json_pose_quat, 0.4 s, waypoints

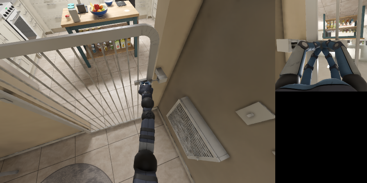R 716 -55 375, 87 -1 -50, 35 71 61, 13, tips 0 -14 146, 14 0 147, 0 15 146, -12 1 146. Base. Head 0 58. Camera 269 1 994, 53 0 -85, 0 -100 0
{"arm": {"position": [0.716, -0.055, 0.375], "rotation": [0.465, 0.333, 0.798, 0.190], "gripper": 0.013, "thumb": [0.000, -0.014, 0.146], "index": [0.014, 0.000, 0.147], "middle": [0.000, 0.015, 0.146], "ring": [-0.012, 0.001, 0.146]}, "base": [0.000, 0.000, 0.000], "head": [0.001, 1.014]}

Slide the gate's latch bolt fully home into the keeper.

{"arm": {"position": [0.702, -0.045, 0.374], "rotation": [0.464, 0.336, 0.797, 0.189], "thumb": [0.000, -0.015, 0.146], "index": [0.015, 0.000, 0.147], "middle": [0.000, 0.015, 0.147], "ring": [-0.022, -0.009, 0.150]}, "head": [0.000, 1.014]}
